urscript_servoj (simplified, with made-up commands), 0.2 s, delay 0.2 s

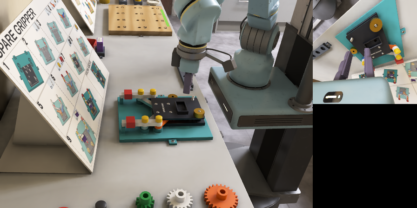R joints -52 25 -6 99 -14 66 45, 397 364 936, -1 1 -100, 33 94 0, 31. Torso joints 416. Camera 583 1030 1337, -14 -82 -55, -99 12 7
servoj([-0.9001, 0.4401, -0.1090, 1.7276, -0.2441, 1.1486, 0.7833])
rq_move(146)
set_torso([0.416])

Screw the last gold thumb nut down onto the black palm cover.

servoj([-0.7296, 0.4017, 0.0855, 1.7915, -0.3438, 1.1193, 0.0099])
